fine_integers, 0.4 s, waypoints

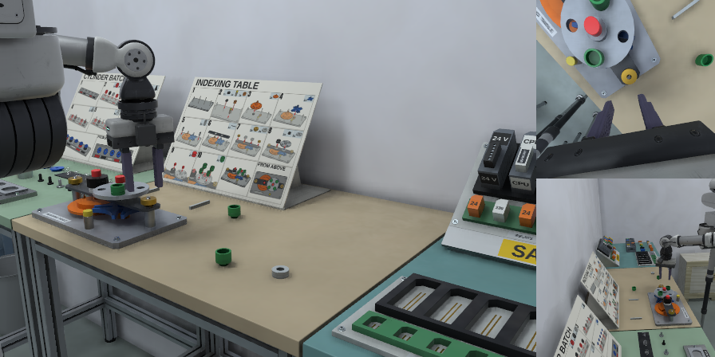R 559 181 111, 1 0 -100, 93 -36 0, 43. Base. Camera -24 -594 368, 75 61 -26, 63 -78 -2
55859,18116,11139,25950,17705,105,4277,0,0,0

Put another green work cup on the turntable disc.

55885,8354,9125,25935,17688,66,4277,-9,-3,1
